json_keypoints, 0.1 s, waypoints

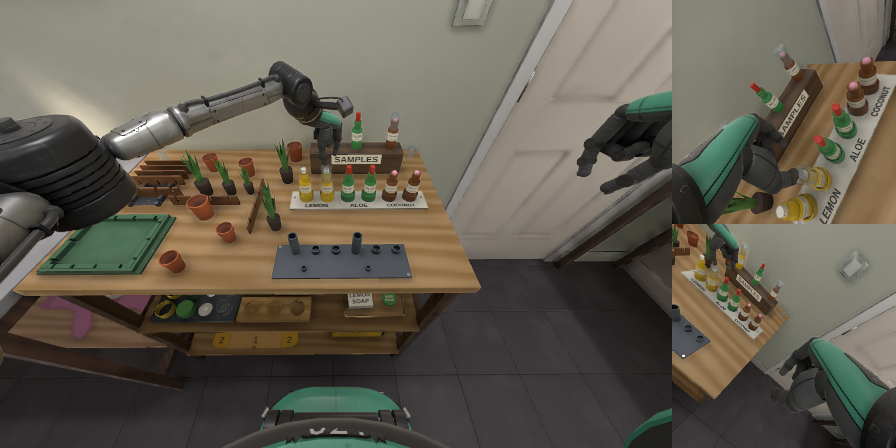R 392 -370 272, 0 0 -100, 98 18 0, 10, tips 15 29 125, 15 65 125, 6 43 74, -10 40 66, -21 39 59. L 666 16 134, 0 0 -100, -87 49 0, 22, tips 16 -20 124, 16 -72 126, 6 -43 74, -10 -40 66, -22 -39 60. Base. Head 0 42. Camera 133 0 463, 66 0 -75, 0 -100 0
{"right": {"points": [391.6, -369.9, 391.9, 376.5, -372.5, 271.9, 406.5, -367.1, 271.9], "thumb": [15.3, 28.5, 124.8], "index": [15.5, 64.5, 125.5], "middle": [6.0, 43.4, 74.1], "ring": [-9.6, 40.3, 65.7], "little": [-21.4, 39.4, 59.2]}, "left": {"points": [666.0, 15.8, 253.8, 647.4, 26.0, 133.8, 684.2, 5.3, 133.8], "thumb": [15.7, -20.5, 124.3], "index": [15.6, -72.2, 125.7], "middle": [5.8, -43.2, 74.2], "ring": [-9.7, -40.2, 66.1], "little": [-21.5, -38.6, 59.9]}, "base": [0.0, 0.0, 0.000], "head": [0.000, 0.733]}

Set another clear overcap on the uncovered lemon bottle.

{"right": {"points": [391.1, -369.9, 391.7, 376.1, -372.5, 271.8, 405.9, -367.1, 271.7], "thumb": [15.2, 28.8, 124.8], "index": [15.0, 63.9, 125.5], "middle": [5.7, 43.6, 73.7], "ring": [-9.4, 39.4, 65.9], "little": [-21.5, 39.7, 58.9]}, "left": {"points": [666.0, 15.0, 253.4, 647.6, 25.1, 133.4, 684.0, 4.5, 133.4], "thumb": [15.4, -20.4, 124.2], "index": [15.5, -71.8, 125.7], "middle": [6.7, -43.3, 73.6], "ring": [-9.7, -40.3, 65.5], "little": [-21.4, -38.6, 59.9]}, "base": [-0.1, -0.3, 0.000], "head": [-0.001, 0.728]}
